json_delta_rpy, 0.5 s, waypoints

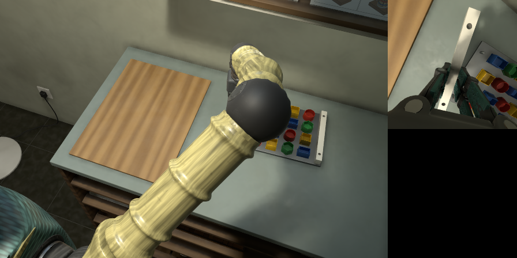R 804 -388 89, 2 1 -100, 24 -97 0, 20. Base. Camera -14 -488 1091, 54 17 -82, 31 -95 1

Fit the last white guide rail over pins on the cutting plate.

{"arm": {"position": {"x": -18.6, "y": -47.9, "z": -15.5}, "rotation": {"roll": -0.1, "pitch": 0.4, "yaw": -11.4}, "grip": 0.15}, "base": {"forward": 0.3, "left": 0.0, "turn_left": 0.0}}
